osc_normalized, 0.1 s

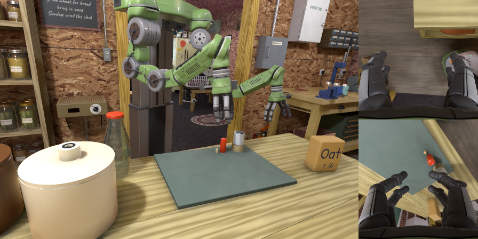R 508 -132 175, 19 6 -98, -39 92 -2, 43, tips 19 -30 146, 18 30 146, -18 30 147, -18 -29 147. L 502 444 69, 21 1 -98, -37 -93 -9, 126, tips 18 74 147, 18 -74 147, -18 -74 147, -18 74 147. Base. Camera 900 -769 396, -67 67 -31, 70 71 4

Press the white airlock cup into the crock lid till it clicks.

[0.014, 0.136, -0.044, -0.001, 0.012, 0.062, 0.31, 0.000, 0.000, 0.000, 0.000, 0.000, 0.000, 0.000, 0.000, 0.000, 0.000, 0.000, 0.000, 0.000, 0.000, 0.000, 0.000, 0.000, 0.000, -1.00, 0.000, 0.000, 0.000, 0.000, 0.000, 0.000, 0.000, 0.000, 0.000, 0.000, 0.000, 0.000, 0.000, 0.000, 0.000]
